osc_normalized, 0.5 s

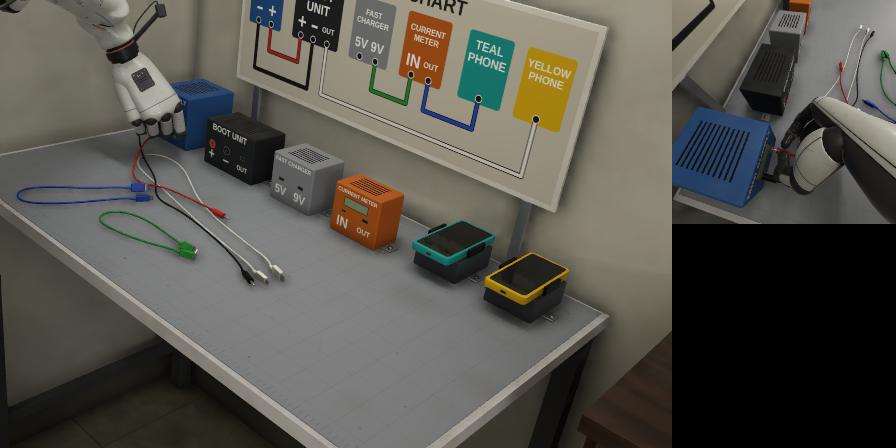R 602 589 49, 34 48 -81, 29 -87 -39, 0, tips 23 52 155, 26 79 157, 9 64 89, -15 61 80, -32 59 73. Base. Camera 128 -1012 674, 45 78 -44, 89 -44 14

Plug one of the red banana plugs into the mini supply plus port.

[0.002, 0.000, 0.000, 0.000, 0.000, 0.000, 0.93, 0.005, -0.018, 0.001, -0.006, 0.028, 0.000, 0.000, -0.006, 0.050, 0.003, -0.022, 0.061, 0.003, -0.021, 0.051, 0.000, 0.000, 0.000]
